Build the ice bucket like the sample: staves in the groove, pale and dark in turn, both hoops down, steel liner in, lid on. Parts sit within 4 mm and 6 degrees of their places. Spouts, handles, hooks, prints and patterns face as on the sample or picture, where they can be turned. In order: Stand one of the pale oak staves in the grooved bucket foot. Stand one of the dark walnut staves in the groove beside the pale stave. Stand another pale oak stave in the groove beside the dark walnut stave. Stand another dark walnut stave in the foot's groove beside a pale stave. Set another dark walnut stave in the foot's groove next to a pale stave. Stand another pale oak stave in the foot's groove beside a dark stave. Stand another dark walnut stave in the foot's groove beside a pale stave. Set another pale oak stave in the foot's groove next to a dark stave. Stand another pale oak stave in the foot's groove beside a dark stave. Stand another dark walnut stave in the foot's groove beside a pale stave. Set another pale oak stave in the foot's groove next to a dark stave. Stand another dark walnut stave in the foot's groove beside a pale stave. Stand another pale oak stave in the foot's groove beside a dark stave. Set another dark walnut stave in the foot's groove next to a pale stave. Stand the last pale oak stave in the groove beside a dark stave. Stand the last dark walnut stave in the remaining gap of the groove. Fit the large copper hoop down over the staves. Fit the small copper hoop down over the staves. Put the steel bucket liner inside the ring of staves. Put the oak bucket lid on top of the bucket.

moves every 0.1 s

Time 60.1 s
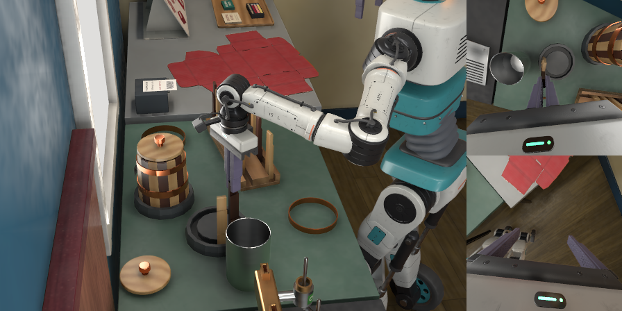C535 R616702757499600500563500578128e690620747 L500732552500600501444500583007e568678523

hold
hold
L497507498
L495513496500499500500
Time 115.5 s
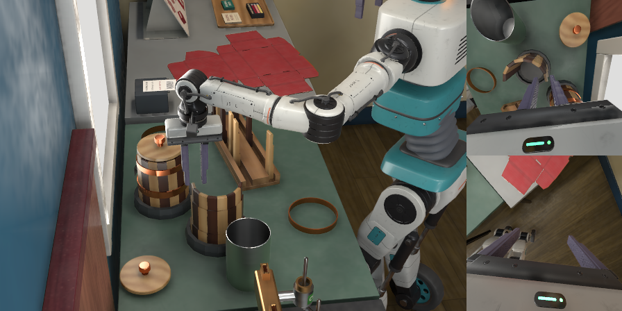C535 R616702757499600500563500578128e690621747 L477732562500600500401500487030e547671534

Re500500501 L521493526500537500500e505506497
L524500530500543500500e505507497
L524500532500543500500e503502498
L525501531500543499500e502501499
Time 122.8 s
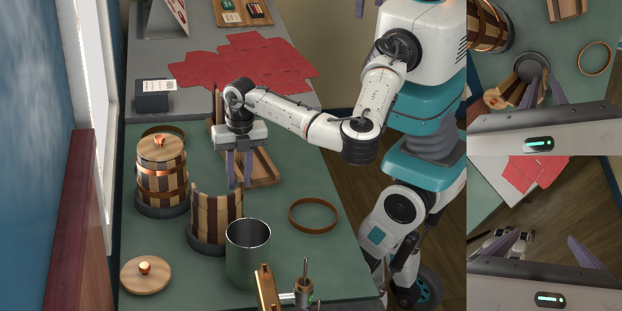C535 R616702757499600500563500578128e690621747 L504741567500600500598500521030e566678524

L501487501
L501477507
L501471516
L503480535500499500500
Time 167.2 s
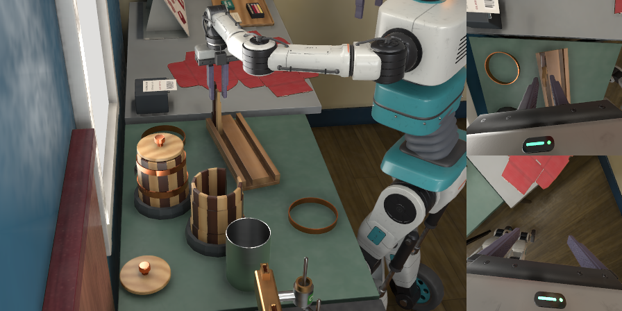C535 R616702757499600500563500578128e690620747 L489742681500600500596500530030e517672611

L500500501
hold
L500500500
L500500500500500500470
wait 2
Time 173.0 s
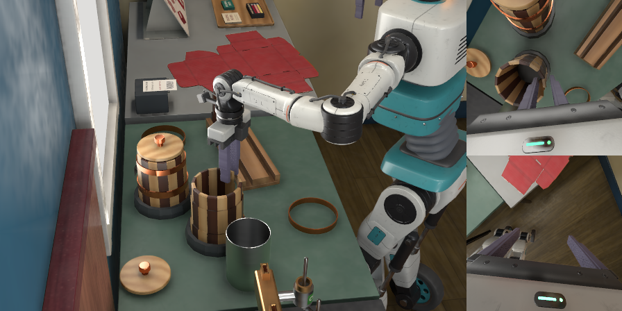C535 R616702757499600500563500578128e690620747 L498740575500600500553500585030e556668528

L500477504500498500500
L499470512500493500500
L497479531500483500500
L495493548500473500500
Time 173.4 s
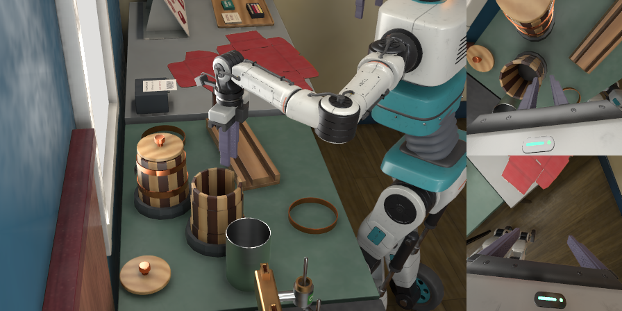C535 R616702757499600500563500578128e690620747 L498730582500600500542500591030e552668530

L493500557500468500500
L493500558500466500500
L494500558501466500500
Re500500501 L494500559501466500500e466497538
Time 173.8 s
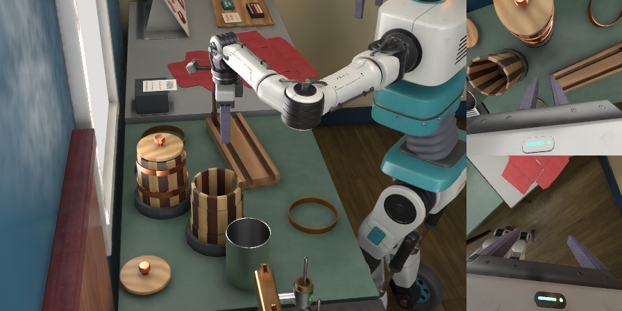C535 R616702757499600500563500578128e690620747 L495730607500600499493501600030e535669545

L494500559501466500500e468495542
L493499559501465500500
L494500559501465500500
L494500559500466501500
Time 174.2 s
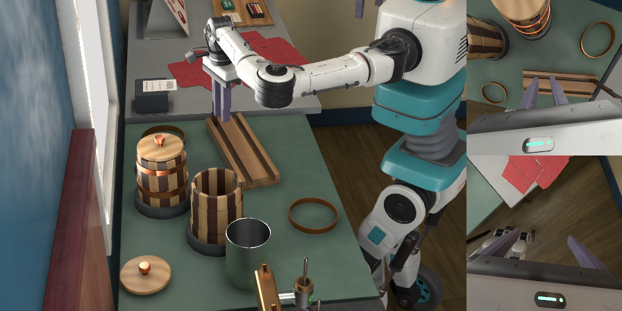C535 R616702757499600500563500578128e690620747 L493730634501600500444501583030e522667565

L494500558500466501500
L494500558501466501500e487496552
L494500559501466501500
L493499559501466501500
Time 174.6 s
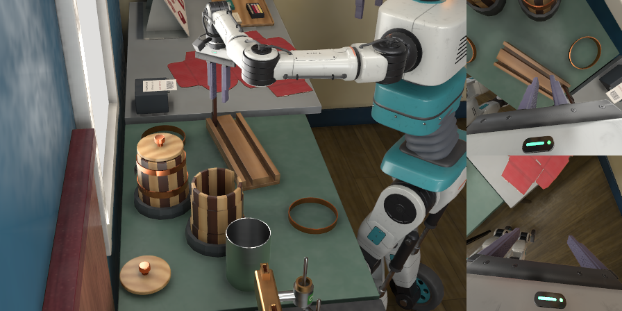C535 R616702757499600500563500578128e690620747 L490730660500600499410501544030e516666590

L493500558501466500500
L493501557501467501500
L495506550501471501500
L496512539501477501500
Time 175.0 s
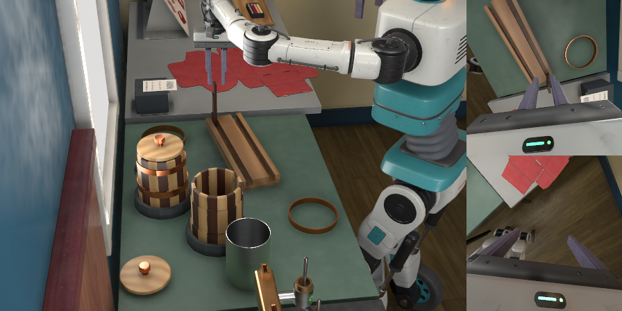C535 R616702757499600500563500578128e690620747 L488731684501600500400501496030e518667616

L496519522501486501500
L497524508
L498522501
L500516500500500500500
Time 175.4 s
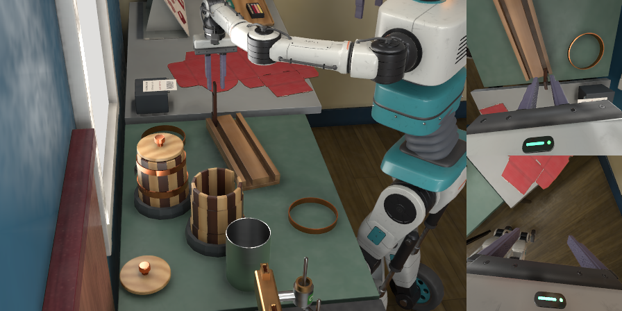C535 R616702757499600500563500578128e690620747 L487740690500600500401500484030e520671623

L500508500
hold
hold
L499500502
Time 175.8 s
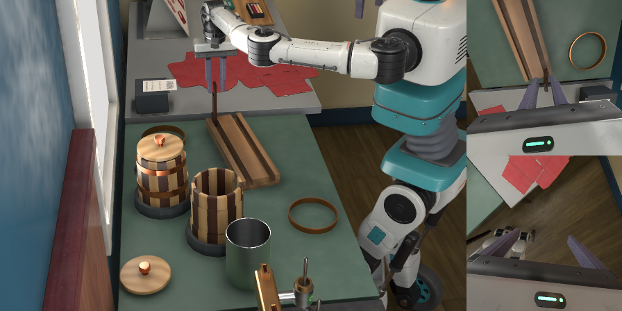C535 R616702757499600500563500578128e690620747 L487742691500600500401500484030e521672623

L498500505
L498500507
L498500506
hold
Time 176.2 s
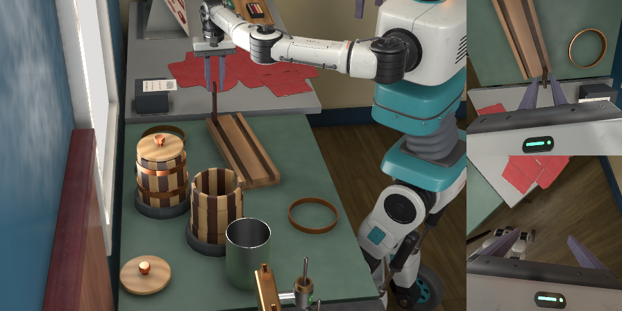C535 R616702757499600500563500578128e690620747 L487742693501600500401501484030e522673627

L499500501
hold
hold
L500500500500500500470
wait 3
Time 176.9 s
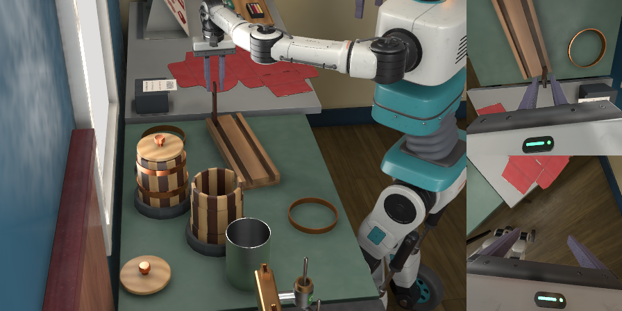C535 R616702757499600500563500578128e690620747 L486742693500600500401500484028e522672627

hold
hold
L500499500
L500494500e500494498
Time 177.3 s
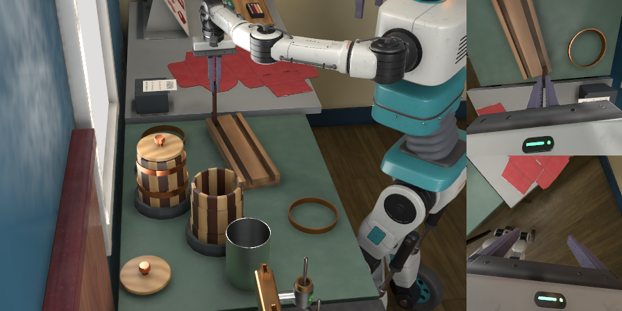C535 R616702757499600500563500578128e690620747 L486742693500600500401500484007e522672627

L500487500e500490496
L500478498500501500500
L501473494500504500500
L504479479500514500500
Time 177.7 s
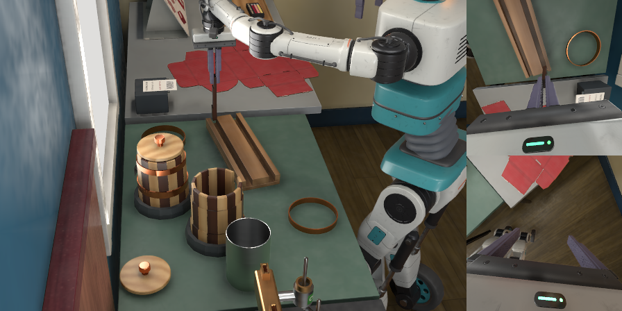C535 R616702757499600500563500578128e690620747 L487733692500600500401500486007e521668625

L507489462500524500500
L509496450500532500500
L511499443500537499500e492498437
L512500441499538499500
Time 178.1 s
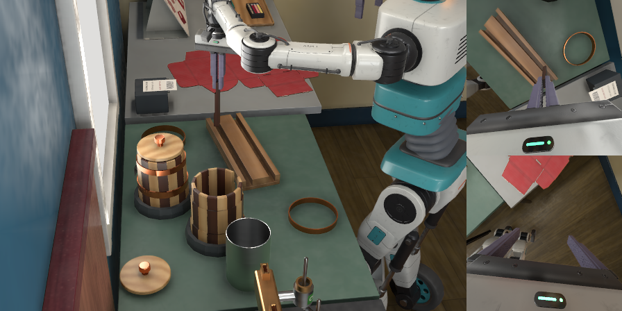C535 R616702757499600500563501578128e690621747 L490730672499600501405499532007e516666601

L511500441499538499500
L511500441499539499500
L511501440499539499500
L512501440499539499500
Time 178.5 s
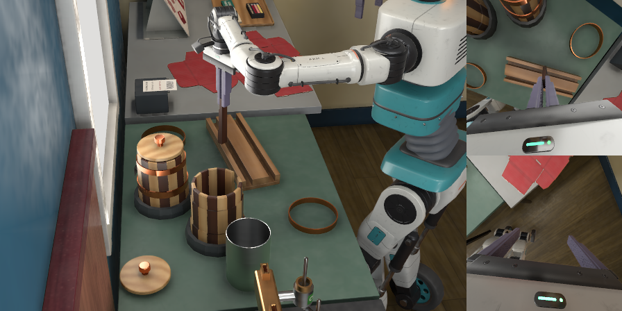C535 R616702757499600500563501578128e690621747 L494730646499600501438499579007e519668574

L512500440499539499500
L511500440499539500500
L511500441499538500500
L511500441499538499500
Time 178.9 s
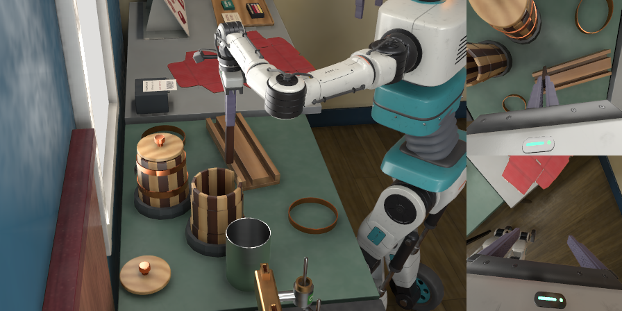C535 R616702757499600500563501578128e690621747 L499730620499600501493499600007e530668551

L511500441499539499500
L511500441499538500500
L511499443499537500500
L509500449499534500500
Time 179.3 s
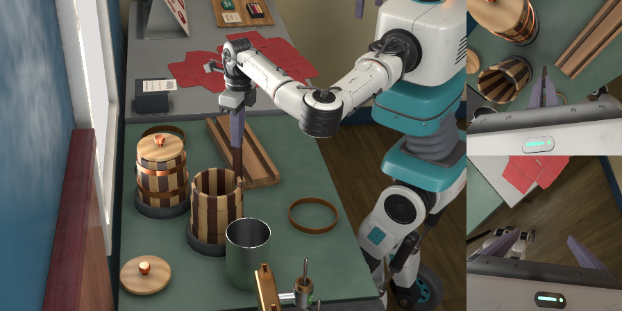C535 R616702757499600500563501578128e690621747 L504730594500600501548499588007e548668533

Re500500501 L507502457499529500500e532503481
L505504466499524500500
L503504473499519500500
L502504480499513500500
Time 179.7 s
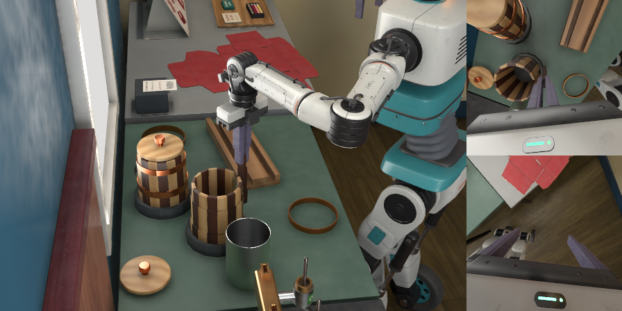C535 R616702757499600500563500578128e690621747 L506731578500600500577500564007e560669526

L501502487500508500500
L500501493500504500500
hold
hold
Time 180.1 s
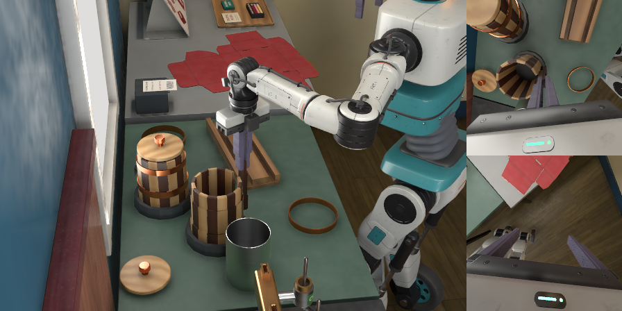C535 R616702757499600500563500578128e690621748 L506732574500600500582500558007e563669525

hold
hold
L496503498
L493507495
L491509493
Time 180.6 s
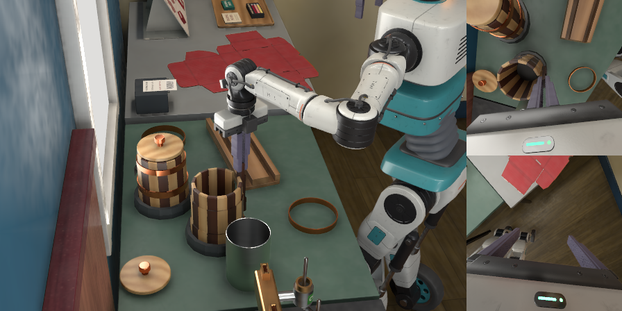C535 R616702757499600500563500578128e690621747 L505733573500600500582500558007e562669525

L492508493
L495508496
L498508499
L500512500
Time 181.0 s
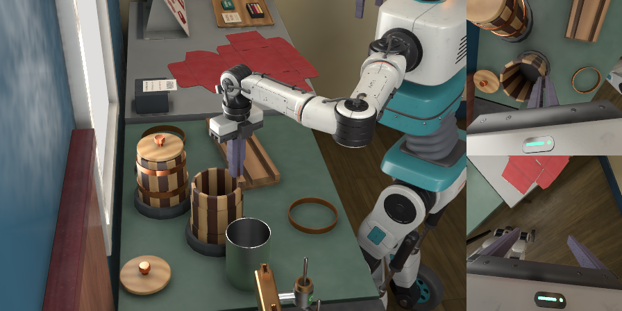C535 R617702757499600500563501578128e690621747 L502736572499600500582501558007e562668525

L501517499
L502520499
L502522498
L502523498
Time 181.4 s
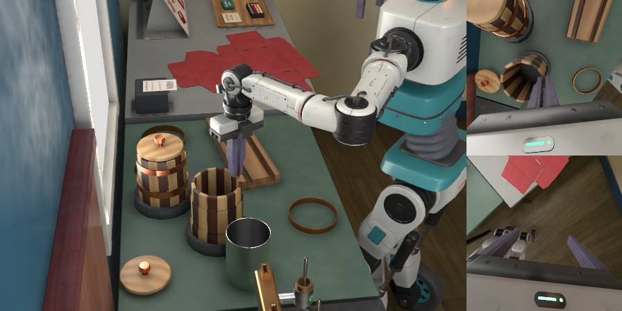C535 R617702757499600500563501578128e690621748 L502736572498600499582502558007e561668526

hold
hold
L502519498
L502515498
L502509498
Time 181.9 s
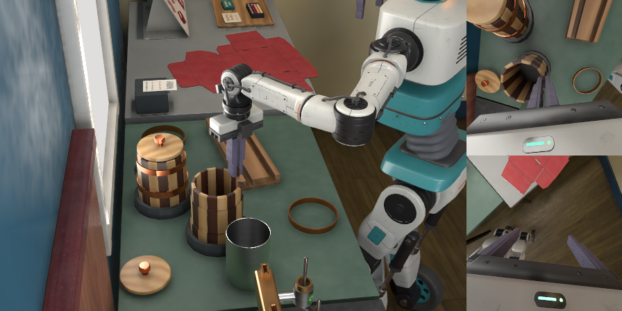C535 R617702757499600500563501578128e690621748 L502736572498600499582502558007e561668526

L502503498
L502500498
L501497499
L501496500
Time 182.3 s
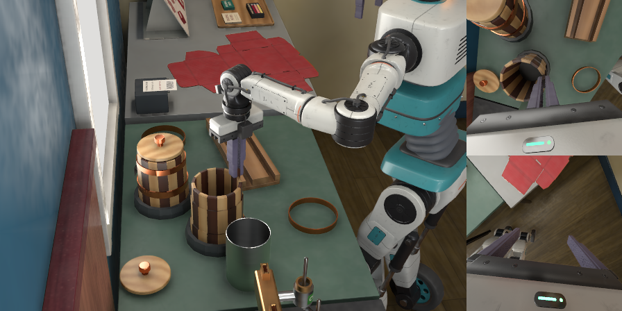C535 R616702757499600500563500578128e690621747 L502735571500600500582500558007e562668525

hold
hold
hold
hold
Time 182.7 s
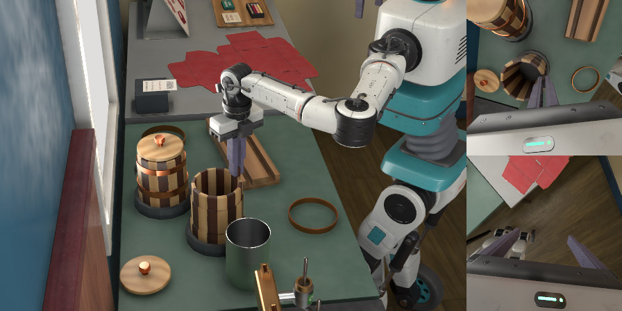C535 R616702757499600500563500578128e690621747 L502735571500600500582500558007e562668525

hold
L500502500500501500500
L500505500
L500507500
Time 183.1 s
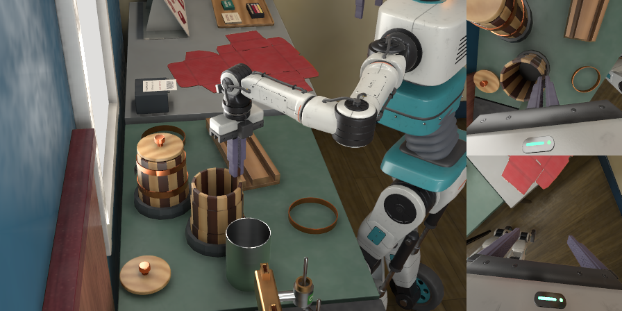C535 R616702757499600500563500578128e690621747 L502735571500600500582500557007e562668525

L500508501
L500512500e499503499
L501517499e500503499
L501520498e500501499
